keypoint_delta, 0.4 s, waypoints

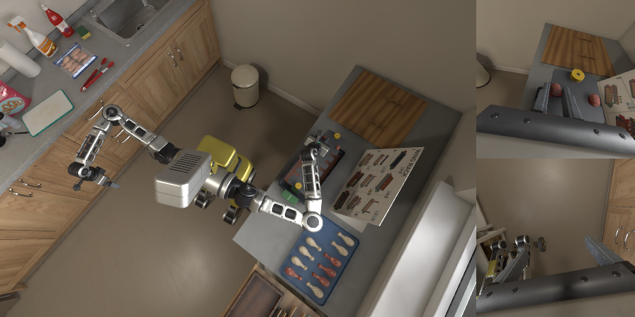R -781 1103 276, 0 100 0, -88 0 48, 110. L 339 1112 478, 54 56 63, 76 0 -65, 24. Base. Camera 1281, -9 94 32, 100 9 0

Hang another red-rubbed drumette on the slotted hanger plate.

R500500500 L505503495484499515520499484 B499500500
